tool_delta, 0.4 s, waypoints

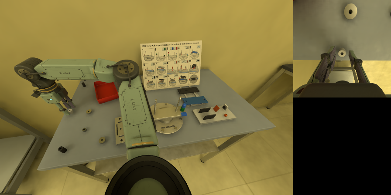R -435 445 348, 0 100 0, 17 0 -99, 39. Base. Head 2 45. Camera 1329, 0 71 70, 100 0 0

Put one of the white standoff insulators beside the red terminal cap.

R500500506500500500500 B500500500
